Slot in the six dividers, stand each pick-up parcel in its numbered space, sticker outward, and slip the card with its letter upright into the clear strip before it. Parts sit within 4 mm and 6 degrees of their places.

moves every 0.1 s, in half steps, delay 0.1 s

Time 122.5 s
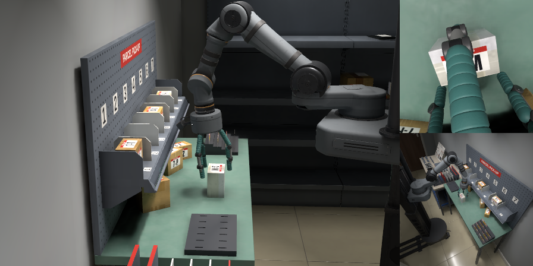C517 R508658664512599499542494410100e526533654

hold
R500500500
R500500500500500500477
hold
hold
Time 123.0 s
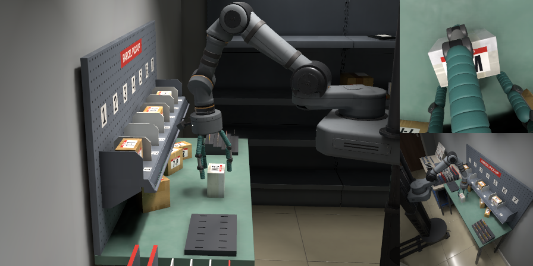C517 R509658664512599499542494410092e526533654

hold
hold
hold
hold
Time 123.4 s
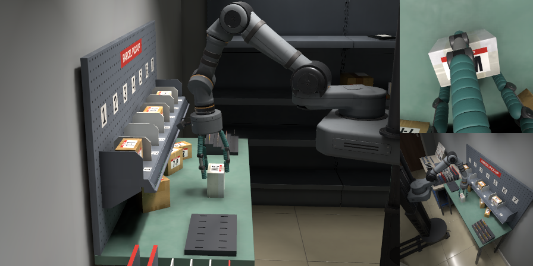C517 R509658664512599499542494410081e526533654

R500502500500500500495
hold
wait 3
R500482500500498500500
R499464498500492500500
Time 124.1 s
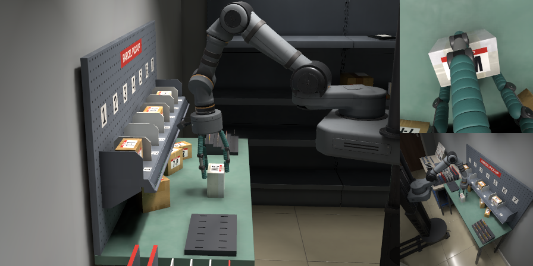C517 R509657664512599499543494410080e527532654

R495454489498472499500
R490450478493448498500
R480444466491430496500
R475438457491418496500
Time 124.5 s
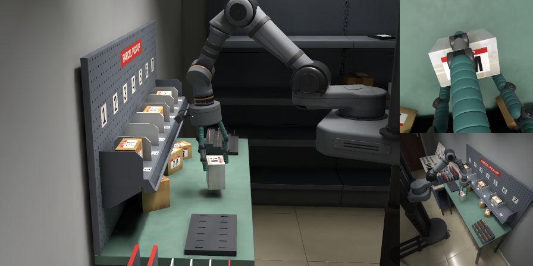C517 R507647660513599499566491426080e531526649

R473438449489414499500
R474436447487412499500
R475436449487412499500
R474436447487412499500
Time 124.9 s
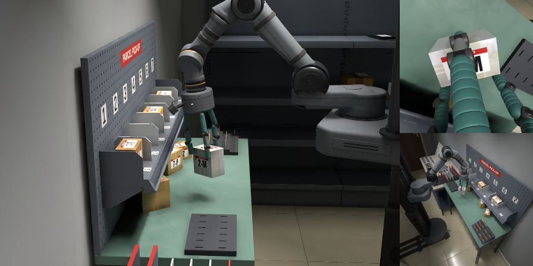C517 R501633649514599500598486483080e534521642

R474436447488412501500
R476436446488412501500
R477436448488414503500
R474436447488414503500
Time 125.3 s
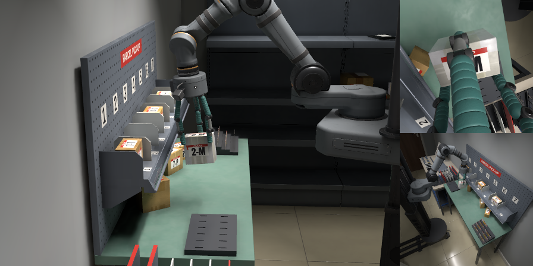C517 R496619638513599500587488549080e538518636

R474438447489414505500
R472442448489414505500
R463448452490412509500
R451458460493414510500
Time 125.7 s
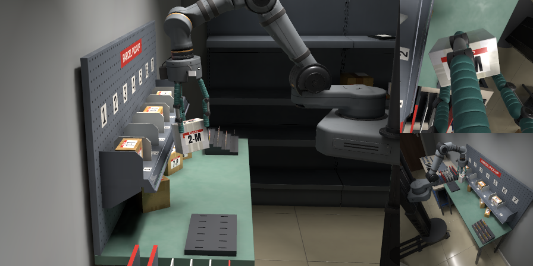C517 R490605626509600500538497592080e539517632

R429474470496416516500
R411492480500420521500
R404506492505432524500
R407512504507446523500
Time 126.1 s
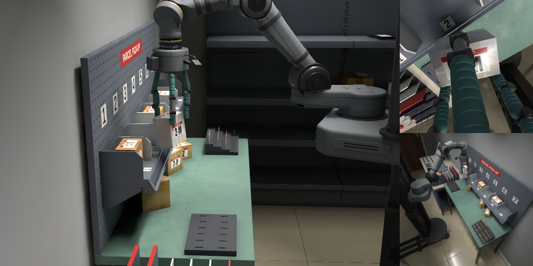C517 R473601620497600500477500597080e532523630

R433512507505466517500
R462508505503484510500
R484502502
hold
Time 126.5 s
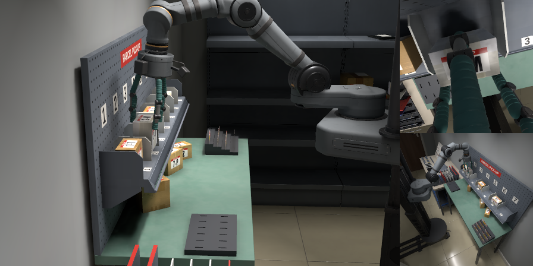C517 R461603621487599501456493590080e528527629

hold
R488506503499500498500
R478514504499500496500
R478518502501500496500
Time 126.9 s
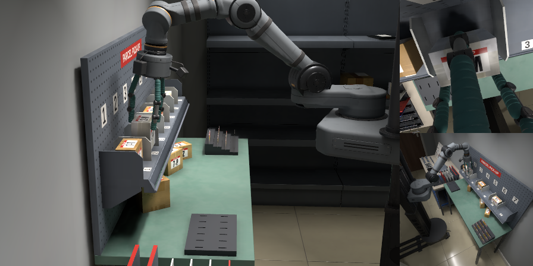C517 R459604622488599501456494590080e525531629

R483516499501500498500
R492512500
R498510501
hold
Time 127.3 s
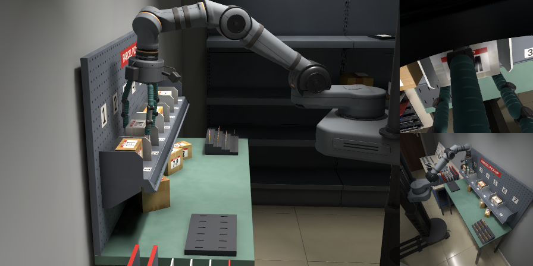C517 R456608622490599501456494590080e522534629

hold
hold
R499500498
hold
